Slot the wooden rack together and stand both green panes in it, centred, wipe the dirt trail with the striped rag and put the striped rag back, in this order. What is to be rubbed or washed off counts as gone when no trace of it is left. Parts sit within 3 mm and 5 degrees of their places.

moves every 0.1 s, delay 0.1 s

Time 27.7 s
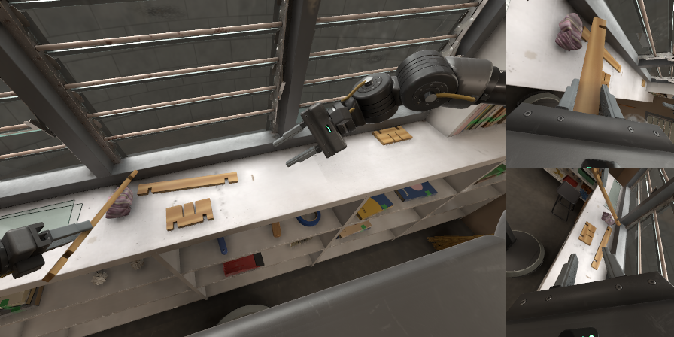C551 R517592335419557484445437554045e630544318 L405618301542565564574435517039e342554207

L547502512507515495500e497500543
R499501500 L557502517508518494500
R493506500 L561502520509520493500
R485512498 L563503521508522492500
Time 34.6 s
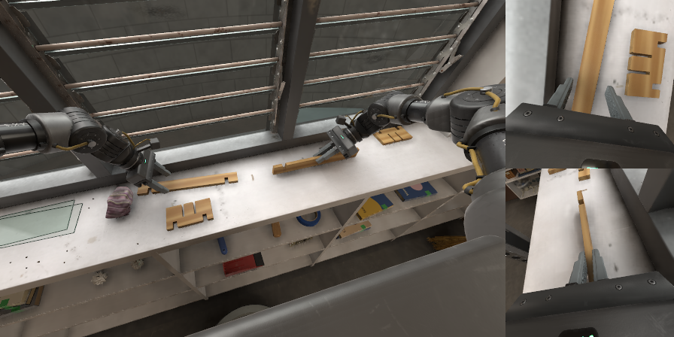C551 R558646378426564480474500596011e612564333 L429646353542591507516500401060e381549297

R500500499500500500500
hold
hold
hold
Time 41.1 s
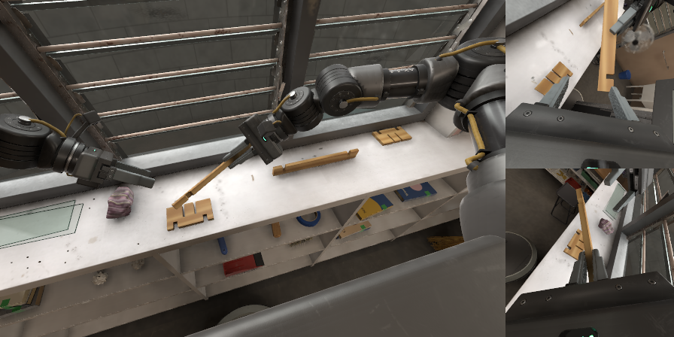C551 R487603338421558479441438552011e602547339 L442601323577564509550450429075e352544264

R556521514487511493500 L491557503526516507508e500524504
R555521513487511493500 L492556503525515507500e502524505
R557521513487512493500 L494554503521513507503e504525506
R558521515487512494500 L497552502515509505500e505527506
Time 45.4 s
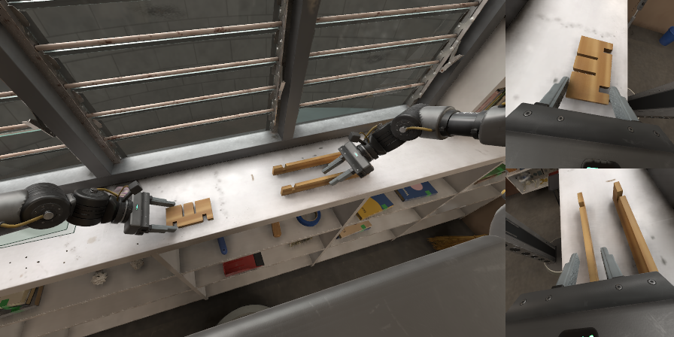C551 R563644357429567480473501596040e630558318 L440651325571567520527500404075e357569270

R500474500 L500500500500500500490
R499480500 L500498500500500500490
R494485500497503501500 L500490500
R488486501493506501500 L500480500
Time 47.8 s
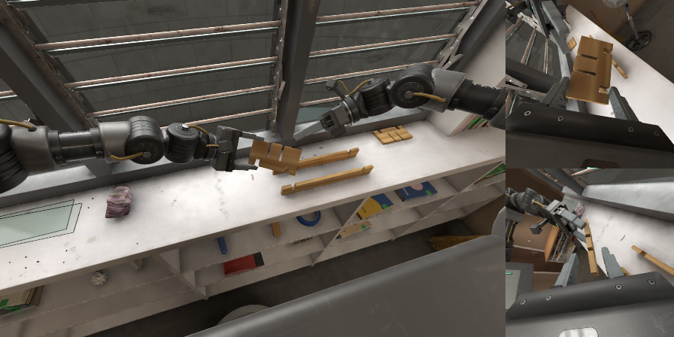C551 R530601359413547485521564574043e631554318 L505612355585545527478577440074e395559305

hold
R492504498e496499503
R483509496 L500499500
R476512495
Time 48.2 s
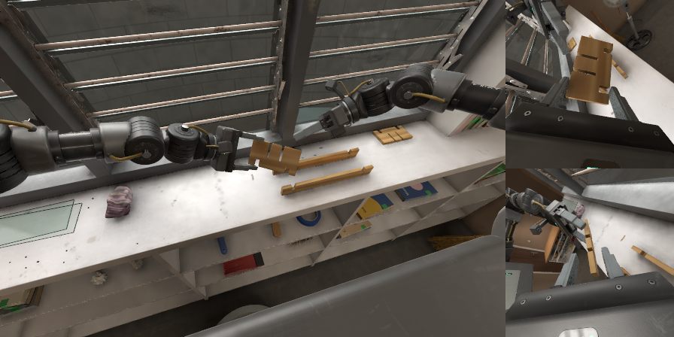C551 R529601359413547485521564574043e630554319 L505612355585545527478577441074e395559305

R473514494 L499500500
R475513495
R481510496500501500460
R490505498500501500460
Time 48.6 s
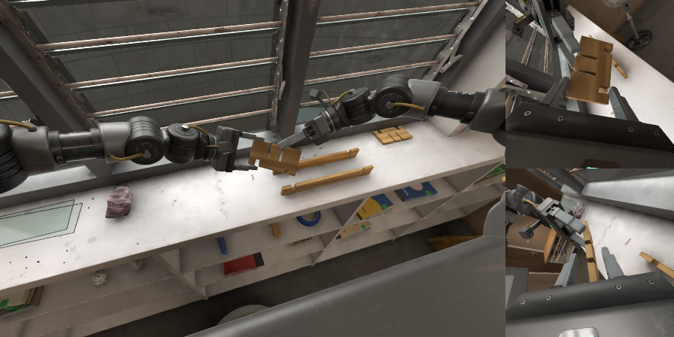C551 R519607357413547484521564574043e625558323 L506612355585545527478577441074e395559305

R497502498500500500460
R500500499501500501462
hold
R500500500500500500500
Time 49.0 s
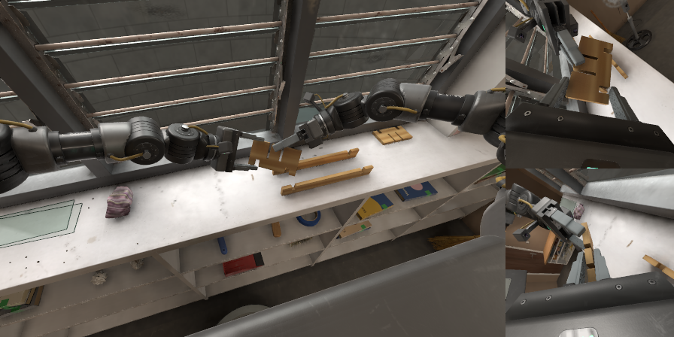C551 R516608357413547485521564574012e624559324 L505612355585545527478577441074e395559305

L500500500500500499521
hold
L500499500500500500500
hold
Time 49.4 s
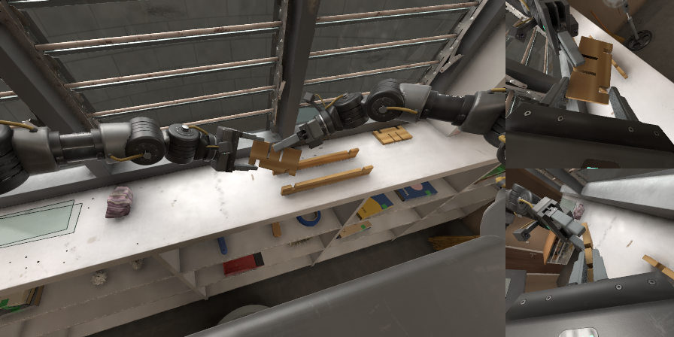C551 R516609357413547485522564574011e624559324 L506612355585545527478577440078e395560305

hold
hold
L498500499
L492497497
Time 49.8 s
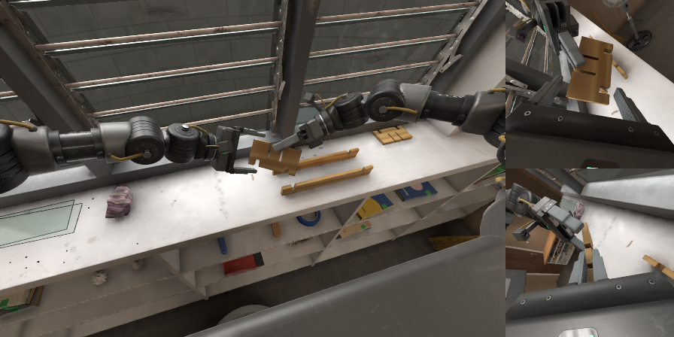C551 R516608357413547485521564574011e624559324 L506612355585545527478577440095e395559305

R501500500 L485492495
R508500502502503498500 L476487492
R519501506504508496500 L471484490
R534503510506513493500 L474486491
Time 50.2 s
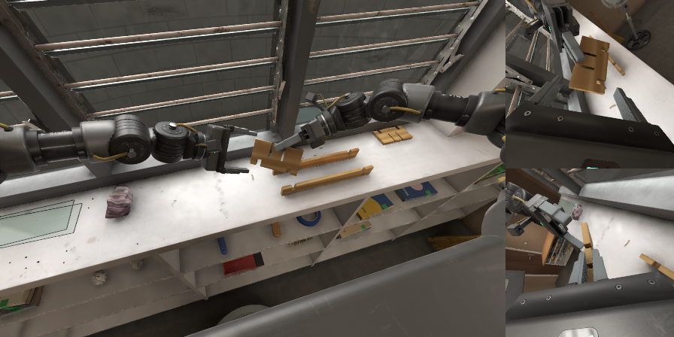C551 R518609357413549488525562574011e625559323 L498608352585545527478577440095e390557302

R547504514508517490500 L482490493
R556504517510520488500 L492494496
R561505519511522487500
R562505519511523487500
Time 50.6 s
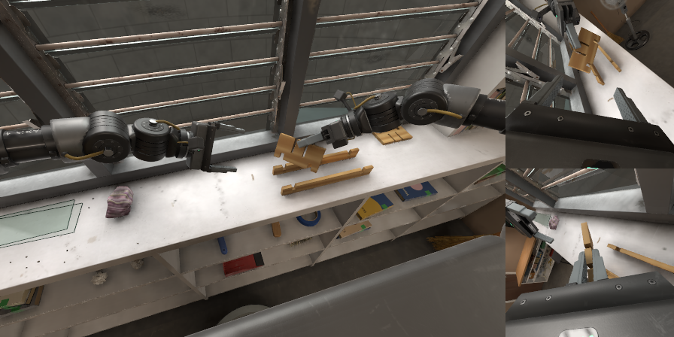C551 R538610364422560516552547571011e636556312 L492605351585545527478577441095e382553298

R561504518511522488500
R561503518511522487500
R562503518511523487500
R562503517511522488500
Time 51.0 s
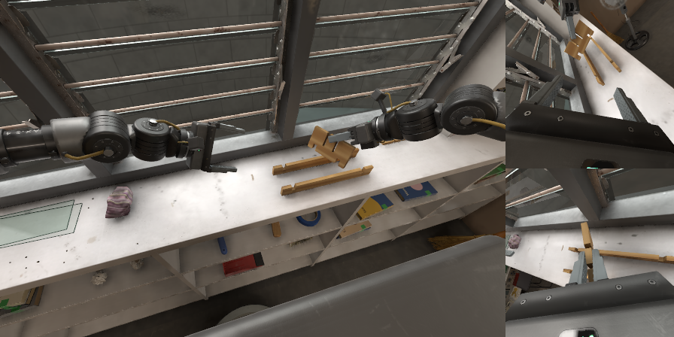C551 R564612371444568548579525556011e646554296 L492605351585545527478577440095e382553298

R561503517511522488500
R552505514509519490500
R540508510507514492500
R526518507504509494500
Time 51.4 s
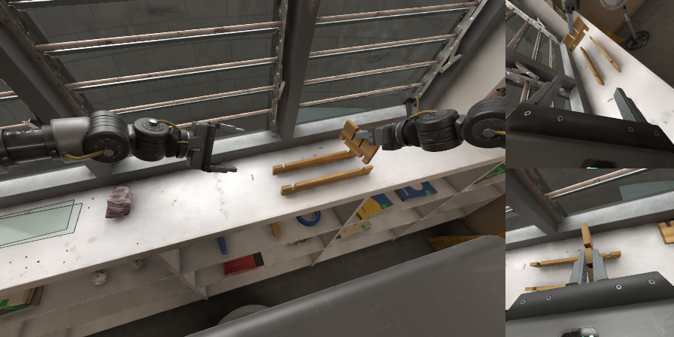C551 R588614377472566570594505533011e650553286 L492605351585545527478577440095e382553298

R513526504502505497500
R504527501501502499500
R501522500
R500512500
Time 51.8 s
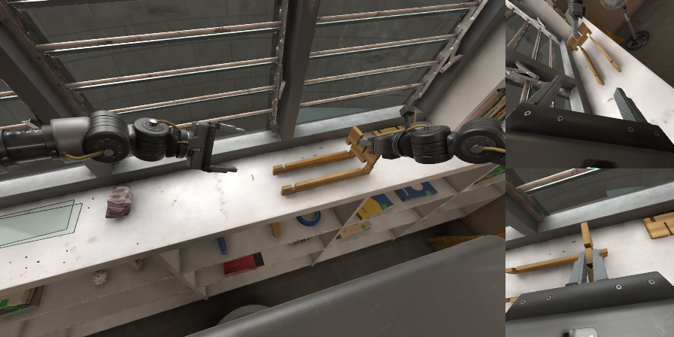C551 R593624378480565573596500527011e650554286 L492605350585545527478577440095e382553298

hold
hold
R499499499
hold
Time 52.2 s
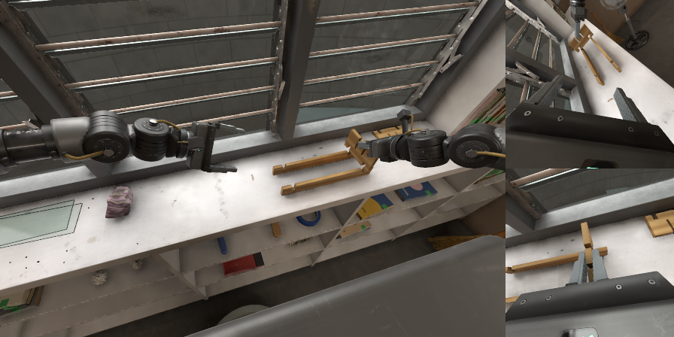C551 R593626379480565573596500527011e650555287 L492605351585545527478577440095e382553298

hold
R500500500
R500502499500501500500
R500504499
R500505499
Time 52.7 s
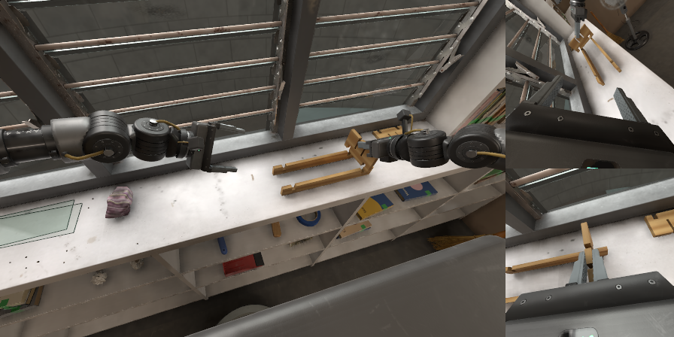C551 R593626378480565573597500526011e650555287 L492605350585545527478577440095e382553298

R500506499
R500506500
R500506500
R499506500
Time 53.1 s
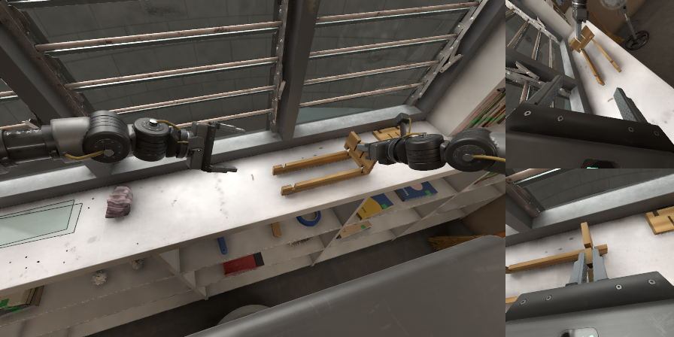C551 R593629378480565574597500526011e650556287 L492605350585545527478577440095e382553298

R499506499
R500505499
R500505500
R500506500
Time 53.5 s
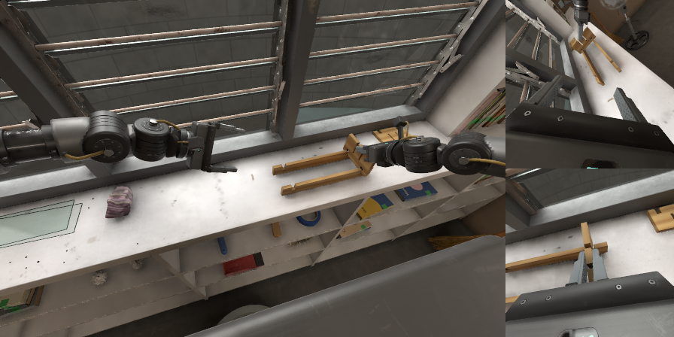C551 R593631378480565574597500526011e649557288 L492605350585545527478577440095e382553298

R500506500
R500505500
R500505499
R499506499
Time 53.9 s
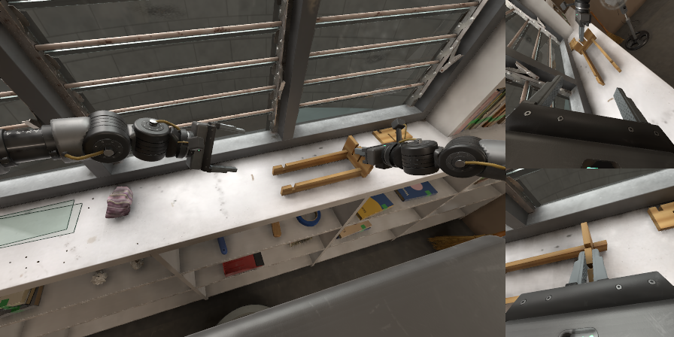C551 R593634378480565574597500526011e649557289 L492605350585545527478577440095e382553298

R499506500
R499506500
R500505499
R500505499
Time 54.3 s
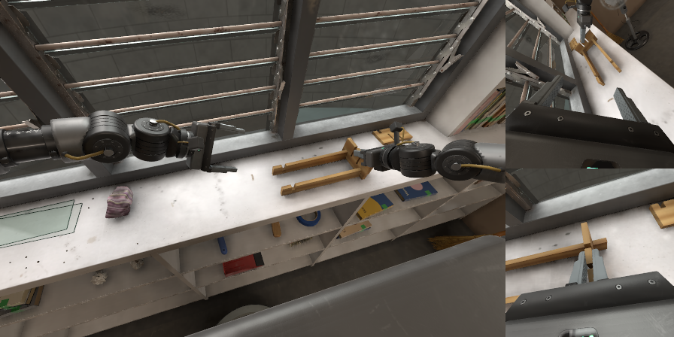C551 R593636378480565574597500526011e648558290 L492605350585545527478577440095e382553298

R500505500
R500504500
R500503500
hold
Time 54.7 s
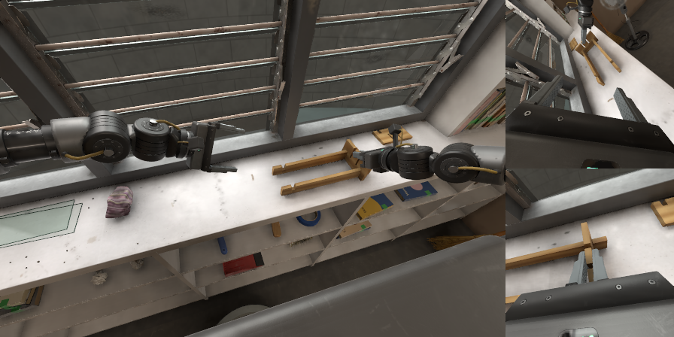C551 R593638378480565574597500526011e648559291 L492605351585545527478577440095e382553298

hold
R500501501
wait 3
R500501500500500500529
hold
hold
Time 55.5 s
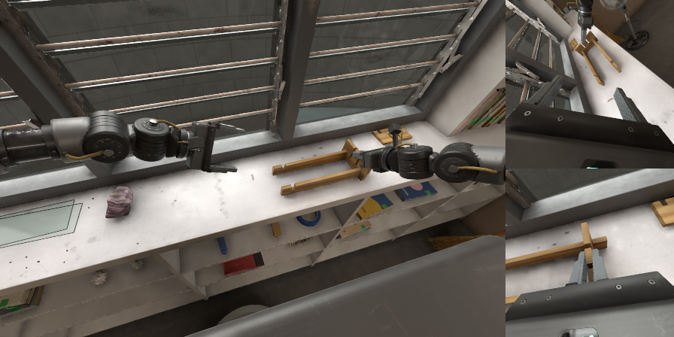C551 R593638379480565574597500526011e648559291 L492605351585545527478577440095e382553298

hold
R500499500
hold
hold
hold
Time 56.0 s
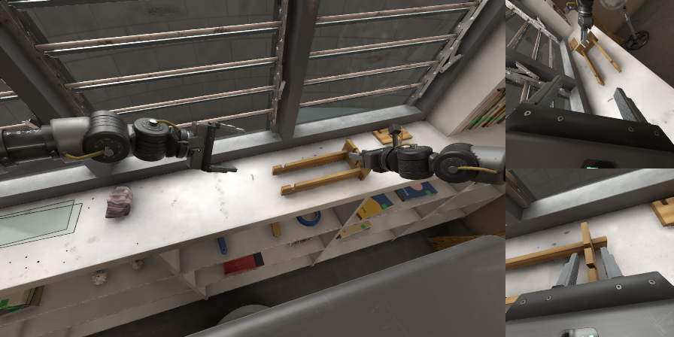C551 R593638378480565574597500526040e648559291 L492605351585545527478577440095e382553298

R501497498
R502491492
R503481487500500499500 L496501498499499500500
R503468485 L487502494496497500500
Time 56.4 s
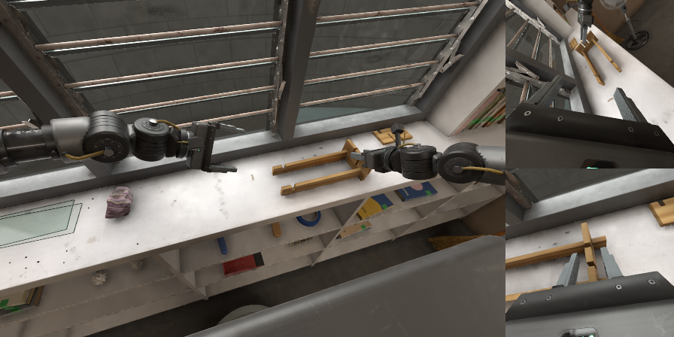C551 R594636376480565574597500526040e649558289 L492605350585545527478577440095e382553298

R503461488 L473505489492495499500
R501466493 L457507485488492499500
R502477500499502500503 L446510481484491499500
R508490508500507500500 L440511480482490499500
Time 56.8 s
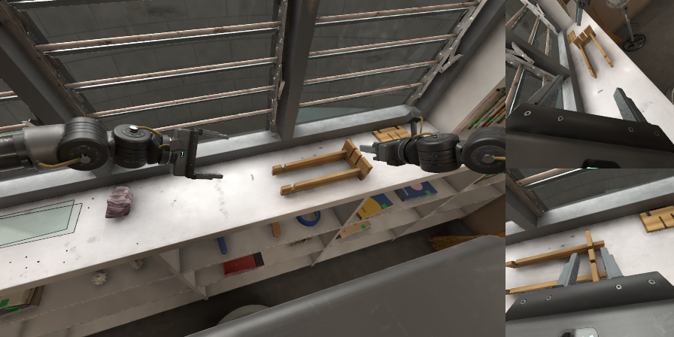C551 R595622373481565574597500526040e652553281 L478607346583548528485568429095e374554292

R518501516501513500511 L440513479481489500500e465494462
R530508523501521500500 L440513478481489500500e468492460
R540510528501527499509e496505512 L439512477481489499500e470493459
R544509530502530499500e488510529 L439512477481489499500
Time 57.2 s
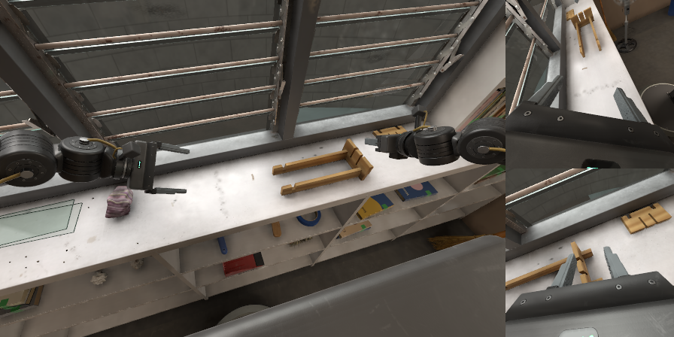C551 R604622380497564577600500504058e651554284 L453612337579555527498547412095e359552276

R547512532501534499509e483510538 L438512477481489499500
R545509534502534499500 L439512478481489500500
R545509531502532498509 L439512479481489500500
R545511529502532498500 L442512479481490499500
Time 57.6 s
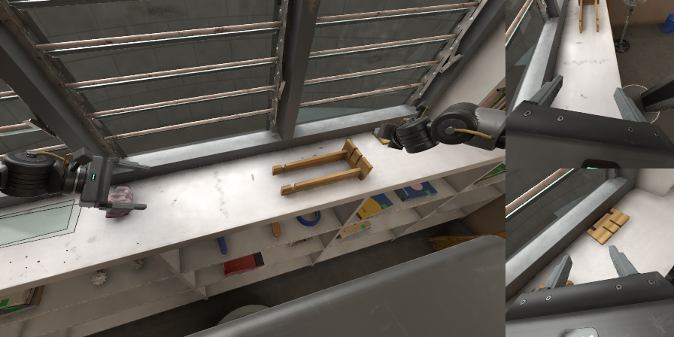C551 R623626392532562571592499460076e645557297 L428617328575561525514522403095e349550259

R545510529502533499508 L449510481484491499500
R544510529502533499500 L461507485488493500500
R541510526501531499506 L476504491492496500500
R536511522501527499500 L489502497496498500500
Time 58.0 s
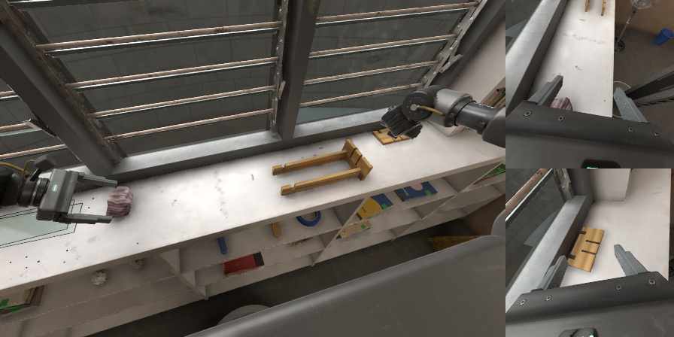C551 R641630404561560552565500424092e632563315 L409620321573565521526502403095e345550248

R529516517501522499500
R519525511501515499500 L500500500
R510530507501509499500
R504529503
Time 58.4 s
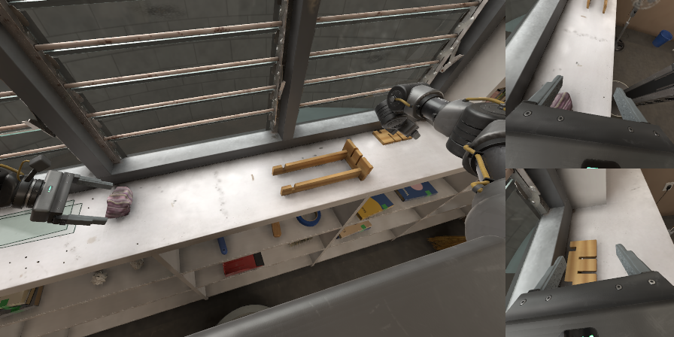C551 R652639410573559533541500409092e616570329 L407621320573565520527500404095e345549246

R500523501500501500503
hold
R499504500
hold
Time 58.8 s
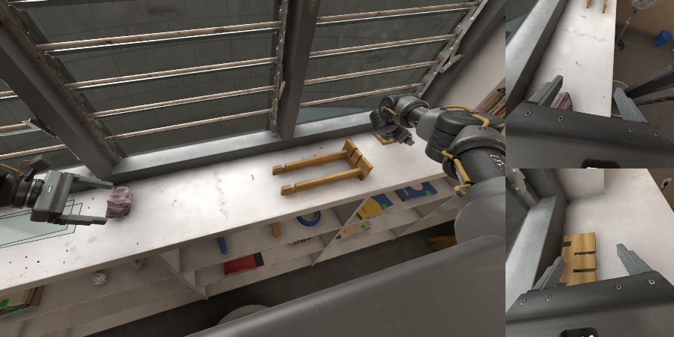C551 R652646411574559532539500408095e609576332 L407621320573565520526500404095e345549247

hold
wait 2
R500501500
R500505500
R500508500
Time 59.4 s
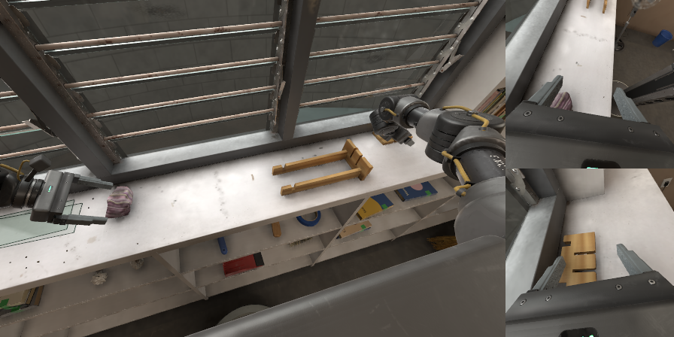C551 R652647411574559532539500408095e609576332 L407621320573565520526500404095e345549247

R500506500
R500503500
hold
R501502498
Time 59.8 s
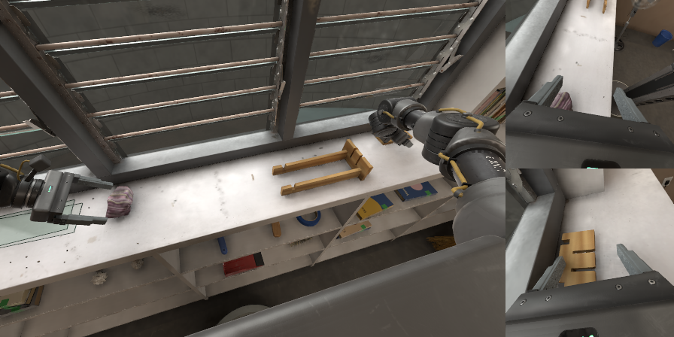C551 R652648411574559532539501408095e608577332 L408621320573565520526500404095e345549247

R502502494
R504502490
R505502486
R504502486
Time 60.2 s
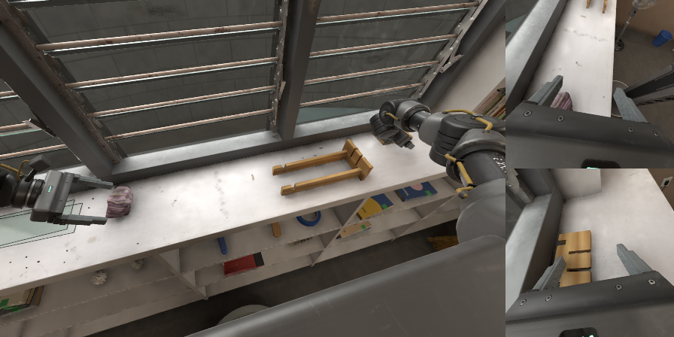C551 R653648409574559533539501408095e611577330 L408621320573565520526500404095e345549247

R504502487
R503502490
R502502494
hold
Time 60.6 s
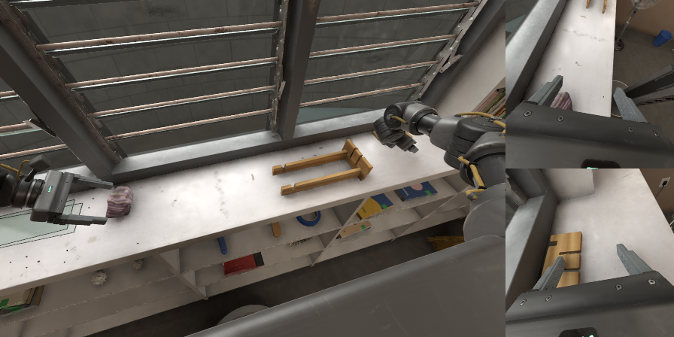C551 R654649404574559533540501408095e617576327 L407621320573565520526500404095e345549247

hold
R498499501
R493496503498502500500
R483495508498505501500
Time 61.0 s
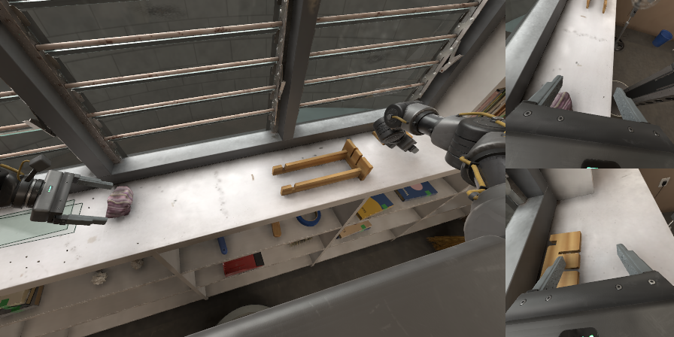C551 R654648404574559532539501408095e617576326 L407621320573565520526500404095e345549247

R474497512498508502500
R472499512498509502500
R476499510499507501500
R486499506499504500500
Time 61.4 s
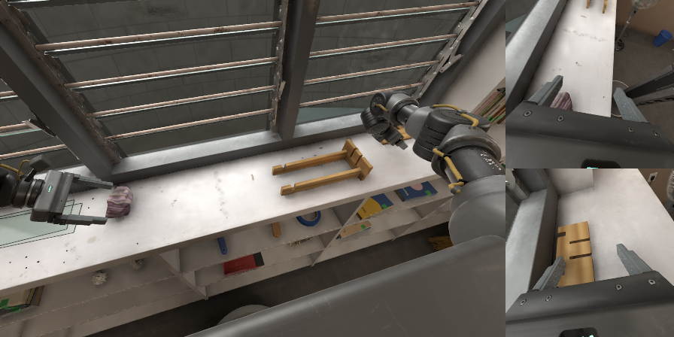C551 R644647408575562523529499404095e605577334 L408621320573565520526500404095e345549247

R496500501
hold
hold
hold
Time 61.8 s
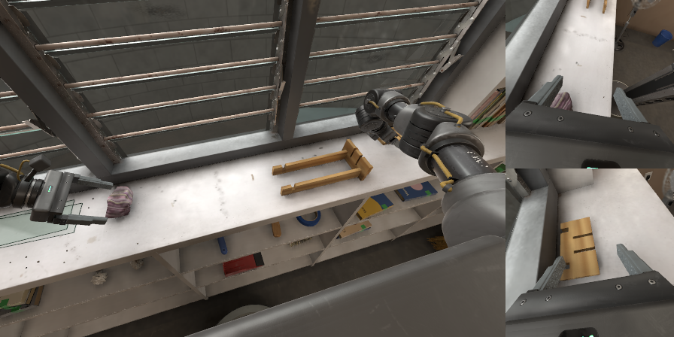C551 R642647409576562520527498404095e598578337 L407621320573565520526500404095e344549247

R499502499501500500500
R498504498502501500500
R499506498
R500506499501500501500
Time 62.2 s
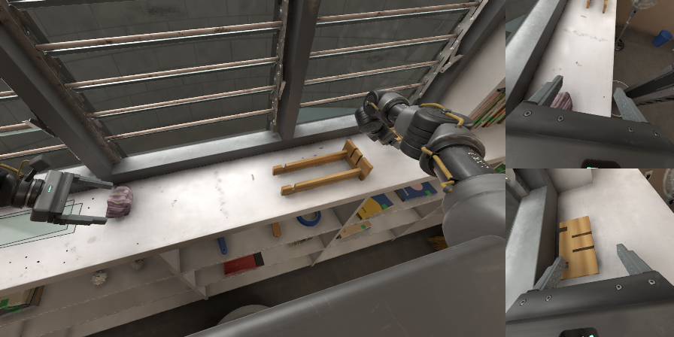C551 R642648409576561521526500404095e599578336 L408621320573565520526500404095e345549247

hold
hold
hold
R500500500500500500460
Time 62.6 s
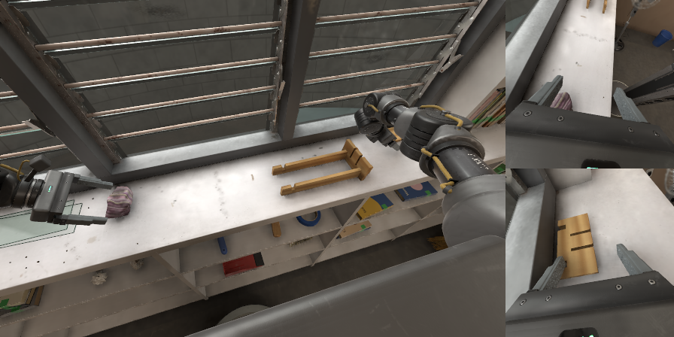C551 R641650409576562521527501404095e599579336 L407621320573565520526500404095e345549247

R500500500500500500460
R500500500500500500460
R501500500500500500460
R501500500500500500460
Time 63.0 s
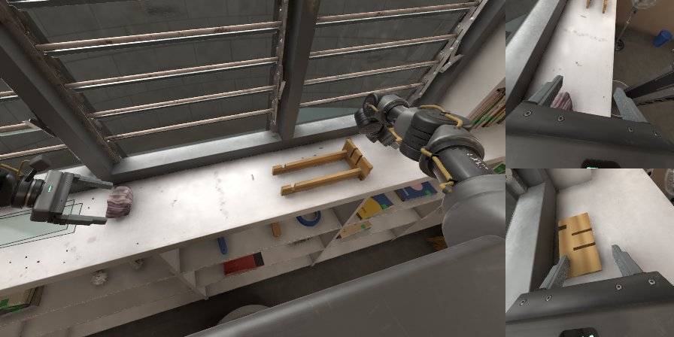C551 R642650409576562521527501404071e599579336 L407621320573565520526500404095e345549247

R500499500500500500460
R500500499500500500490
R500500500500500499490
R500500500500500499490
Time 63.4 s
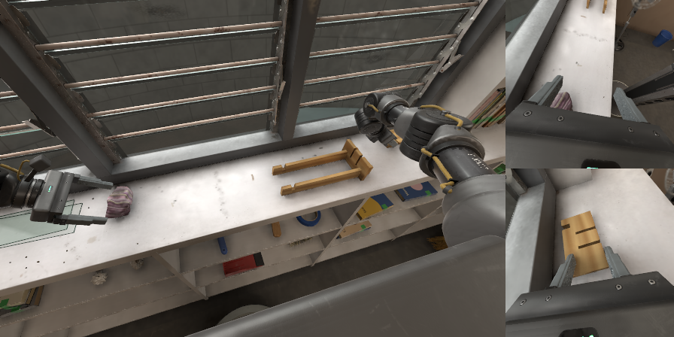C551 R642650409576562521527501404055e599579336 L407621320573565520526500404095e345549247

R500500500500500500500
hold
hold
R501489497
R501477495
